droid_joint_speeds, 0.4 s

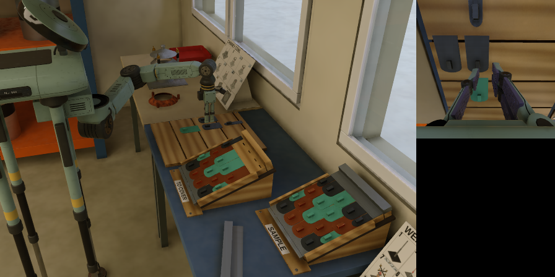R joints -60 100 80 93 80 99 -32, 745 114 65, 0 0 -100, -6 -100 0, 26. Torso joints 575. Base. Camera 169 -1491 942, 29 81 -50, 94 -34 0

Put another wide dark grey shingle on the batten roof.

[-0.04, -0.07, 0.07, -0.05, 0.08, -0.05, 0.11, 0.78, 0.000, 0.000, 0.000, 0.000]
